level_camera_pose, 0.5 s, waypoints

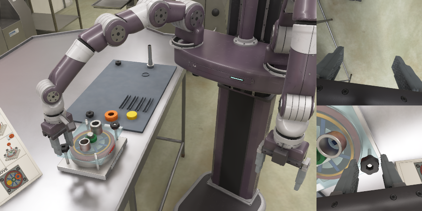R -351 719 816, 0 100 0, -54 0 -84, 43. L 299 637 588, 0 100 0, 79 0 -61, 94. Base. Camera 1630, -2 56 83, 100 3 0
R412680454500600500446500416043 L575659397500600500579500439094 B500500500

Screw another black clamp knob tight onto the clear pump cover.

R412680454500600500546500411043
